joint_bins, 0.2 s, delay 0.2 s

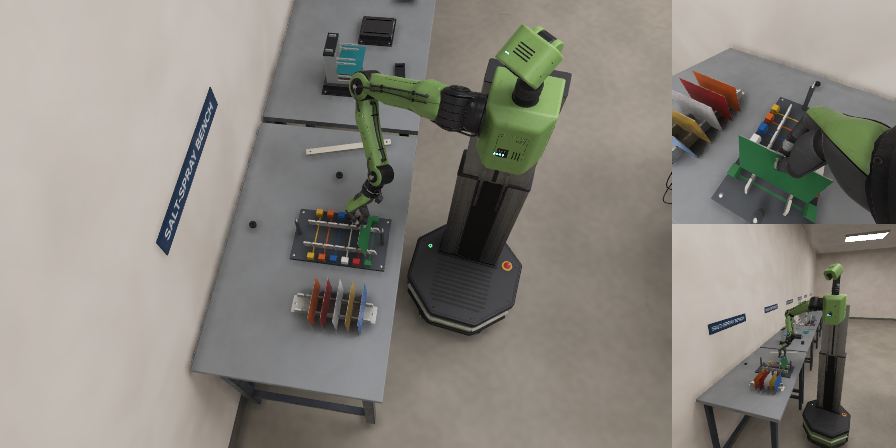R joints -53 60 121 -55 139, 257 -401 143, 32 28 -91, 23 -95 -21, 0, tips 15 39 125, 21 51 126, 4 51 125, -12 48 122. Torso joints 938. Base. Camera 1069 -81 1881, -40 -21 -89, -32 95 -8

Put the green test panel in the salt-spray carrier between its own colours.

135 114 122 130 113 0 128 128 128 128 128 128 128 128 128 128 128 128 128 128 128 128
